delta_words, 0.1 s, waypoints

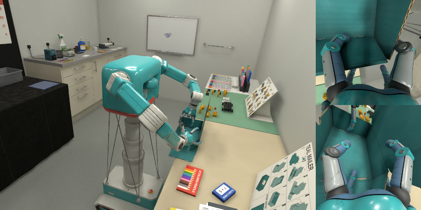R 252 669 1037, 59 27 76, 70 29 -65, 99, tips 0 -57 123, 56 0 123, 0 55 123, -54 0 124. L 247 694 1276, -20 97 17, -89 -10 -45, 99, tips 0 57 123, 60 0 123, 0 -55 123, -55 0 123. Base. Camera 1511, 2 41 91, 100 -5 0

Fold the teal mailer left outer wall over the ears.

R left 4 down 16 near 8 tipnear 2 close 1t500500500i500500500m500499500r458500482 L away 3 tipaway 0 close 21t500492500i485500502m500512500r513500500
